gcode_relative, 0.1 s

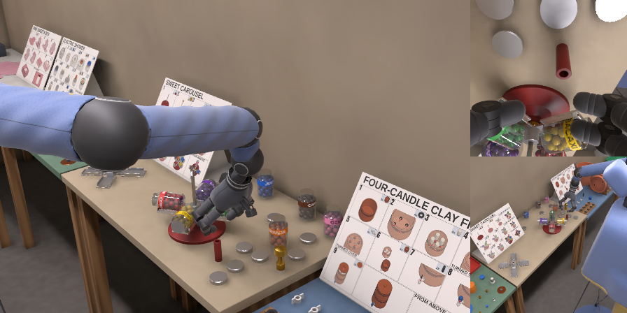R 693 -433 108, -2 51 -86, -100 -4 -1, 46, tips 0 -35 163, 15 33 160, -15 33 161. Base. Camera -5 -1582 899, 50 76 -41, 82 -57 -5

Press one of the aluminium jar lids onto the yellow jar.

G91 G1 X7.7 Y-1.5 Z-1.0 A-3.1 B-0.4 C2.9 S49.2
M100 (thumb) 0.0 1.6 -3.6
